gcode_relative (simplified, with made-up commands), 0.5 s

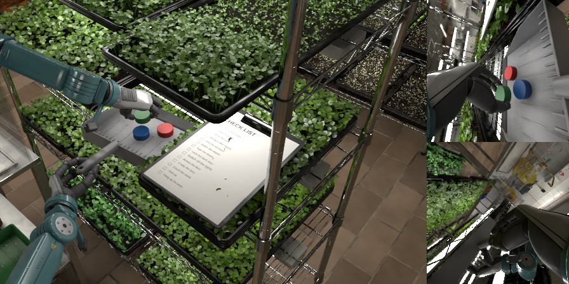R 338 365 43, 61 79 -8, -79 60 -11, 12, tips 15 32 124, 21 56 125, 4 63 126. L 459 539 55, 5 49 -87, -99 -6 -9, 37, tips 16 -18 125, 22 -71 125, 4 -70 125. Camera 571 -371 812, 6 72 -69, 100 -8 0

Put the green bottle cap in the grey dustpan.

T1 G91 G1 X0.0 Y0.0 Z0.0 A0.0 B0.0 C0.0 S0.0
T2 G91 G1 X-23.6 Y23.4 Z-30.4 A1.4 B1.5 C2.5 S22.8
T2 M100 (thumb) -0.1 1.7 -0.4
T2 M100 (index) -0.4 -1.7 0.5
